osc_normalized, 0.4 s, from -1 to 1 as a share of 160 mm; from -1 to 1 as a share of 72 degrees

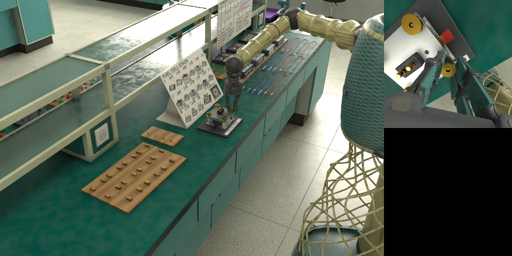R 634 -323 922, 0 0 -100, -98 -22 0, 21. Base. Camera 674 1483 1934, 8 -84 -53, -100 -9 0

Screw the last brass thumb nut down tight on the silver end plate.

[0.000, 0.000, 0.000, -0.003, 0.002, -0.609, 0.70, 0.000, 0.000, 0.000]
